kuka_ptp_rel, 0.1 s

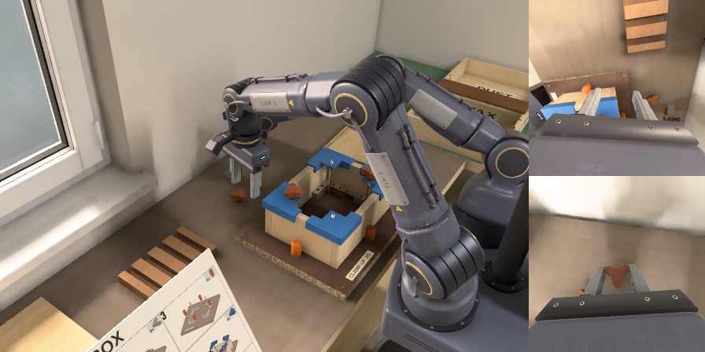R joints -18 72 -1 51 -31 39 21, 717 4 43, 44 10 -89, 23 -97 1, 43. L joints -20 31 -17 84 -12 67 87, 517 196 193, 1 0 -100, 97 -22 1, 58. Torso joints 464. Base. Camera -67 907 908, 48 -64 -60, -80 -60 1

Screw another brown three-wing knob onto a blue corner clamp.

R: PTP_REL {A1 -0.35, A2 -3.94, A3 -0.24, A4 5.66, A5 -0.12, A6 -1.33, A7 0.48}
R: GRIP(29.7)
